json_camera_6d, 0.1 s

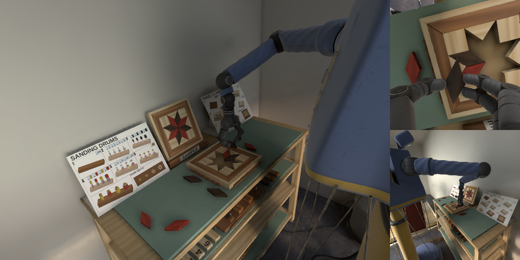R 207 77 1300, 14 91 39, -88 30 -38, 32, tips 0 -29 159, 15 25 160, -15 25 161. Camera 773, -10 -88 -46
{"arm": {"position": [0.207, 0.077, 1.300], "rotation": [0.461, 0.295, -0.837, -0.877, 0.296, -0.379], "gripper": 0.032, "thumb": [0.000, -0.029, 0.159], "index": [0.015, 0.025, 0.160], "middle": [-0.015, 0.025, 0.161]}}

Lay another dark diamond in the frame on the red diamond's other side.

{"arm": {"position": [0.160, 0.100, 1.284], "rotation": [0.408, 0.291, -0.865, -0.903, 0.267, -0.336], "gripper": 0.017, "thumb": [0.000, -0.022, 0.156], "index": [0.015, 0.020, 0.158], "middle": [-0.015, 0.019, 0.159]}}
